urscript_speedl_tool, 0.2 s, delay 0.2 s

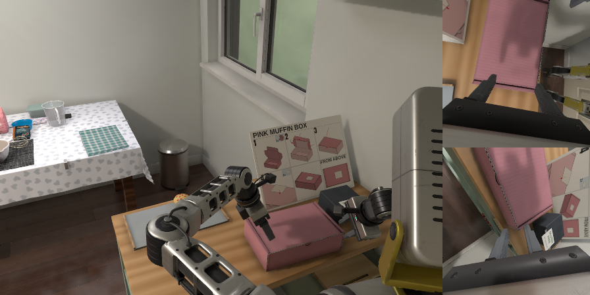R 372 705 792, -15 84 52, -17 -54 82, 32. L 132 706 802, 41 90 13, 30 0 -95, 81. Base. Camera 1711, 0 48 88, 100 0 0

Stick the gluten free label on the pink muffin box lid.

speedl(in_tool([-0.028, 0.074, 0.067, -0.43, 0.10, -0.20]), a=5) # right
rq_move(181) # right
speedl(in_tool([-0.049, -0.001, 0.092, 0.01, 0.01, -0.04]), a=5) # left
rq_move(68) # left
set_base([0.000, 0.000, 0.00])
